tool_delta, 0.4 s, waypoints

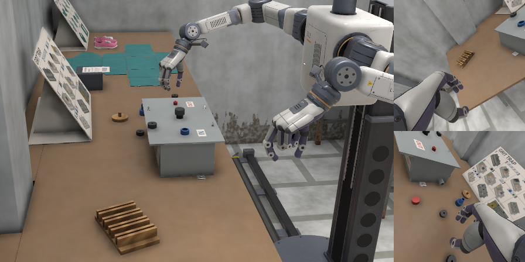R -78 669 1965, 0 100 0, -70 0 -71, 44, tips 15 18 125, 24 76 125, 6 77 125, -10 40 66, -22 39 60. L 222 534 1100, 0 100 0, 99 0 17, 42, tips 15 -18 124, 24 -76 126, 7 -75 126, -10 -40 66, -22 -40 59. Base. Camera 752, 1 40 92, 100 -3 0

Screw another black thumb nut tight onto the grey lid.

R457448536500500485501t500500500i500499500m500499500r500500500l500500500 L500500500500500500499t500500500i500500500m500500500r500501499l500500499 B500500500
